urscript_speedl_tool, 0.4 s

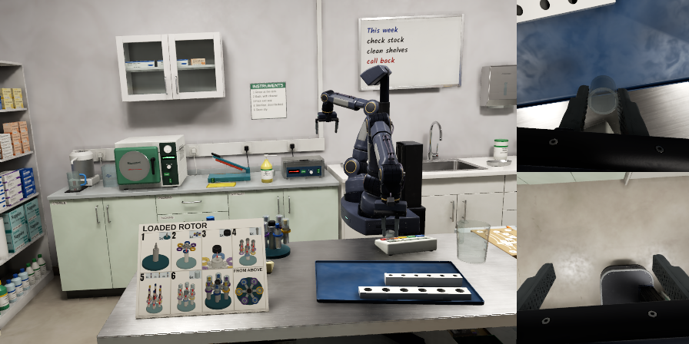R 412 267 2612, -2 96 28, 100 0 7, 110. L 464 540 1483, 1 100 0, -93 1 37, 31. Base. Camera 690, -1 19 98, 100 4 0

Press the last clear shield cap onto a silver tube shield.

speedl(in_tool([0.000, 0.000, 0.000, 0.00, 0.00, 0.00]), a=5) # right
rq_move(0) # right
speedl(in_tool([-0.008, 0.242, -0.032, 0.00, -0.01, 0.19]), a=5) # left
rq_move(255) # left
set_base([0.000, 0.000, 0.000])
